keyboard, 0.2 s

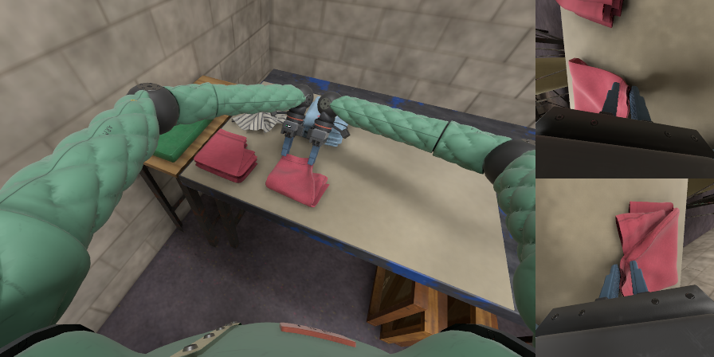R 164 657 594, -24 84 -49, -37 -55 -75, 20. L 67 658 641, -24 84 -49, 37 55 75, 20. Base. Head 0 52. Camera 1521, 0 79 61, 100 0 0

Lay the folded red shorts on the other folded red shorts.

R> d4 r13 w9 L> d4 r13 w9
